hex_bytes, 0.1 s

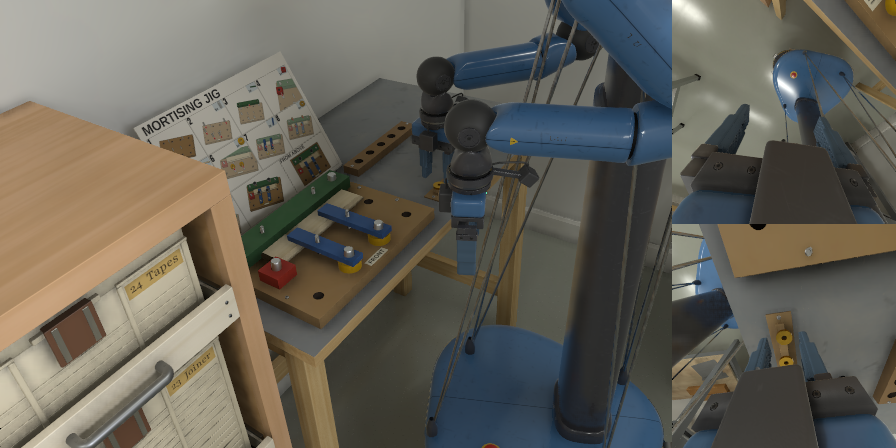R 141 747 1195, 0 100 0, -81 0 59, 42. L 147 671 837, 0 100 0, 23 0 97, 94. Base. Camera 1596, -6 58 81, 99 11 0

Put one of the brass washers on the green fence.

7F17F68148008008008EE800800800800800800000800800800
